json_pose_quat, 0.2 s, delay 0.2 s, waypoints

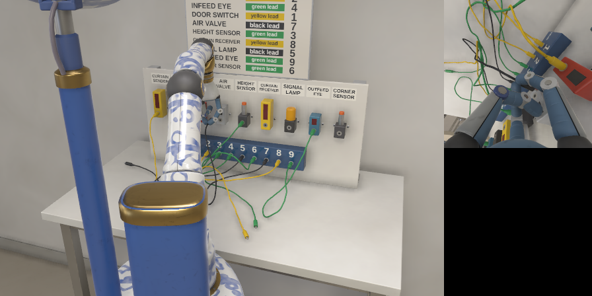R 651 -35 227, 6 -3 -100, 94 -35 7, 13, tips 0 28 100, 7 0 142, -8 0 142. Base. Camera -794 -107 781, 91 2 -41, 1 -100 -2
{"arm": {"position": [0.651, -0.035, 0.227], "rotation": [0.031, 0.820, 0.571, 0.017], "gripper": 0.013, "thumb": [0.000, 0.028, 0.100], "index": [0.007, 0.000, 0.142], "middle": [-0.008, 0.000, 0.142]}, "base": [0.000, 0.000, 0.000]}

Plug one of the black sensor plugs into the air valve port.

{"arm": {"position": [0.654, -0.058, 0.220], "index": [-0.007, -0.001, 0.134], "middle": [0.008, -0.002, 0.133]}, "base": [0.000, -0.001, 0.000]}
